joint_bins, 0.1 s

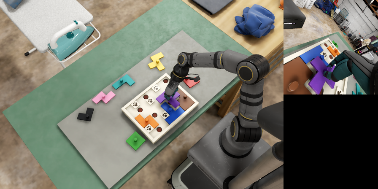R joints 44 26 44 113 23 55 -112, 409 67 84, 0 0 -100, -8 100 0, 4, tips 13 26 104, 14 49 105, 6 37 54. Torso joints 563. Base. Camera 4 559 1323, 36 -29 -89, -66 -75 -3

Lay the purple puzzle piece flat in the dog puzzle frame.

128 129 128 128 128 127 128 0 128 128 128 128 128 128 128 128 128 128 128 128 128
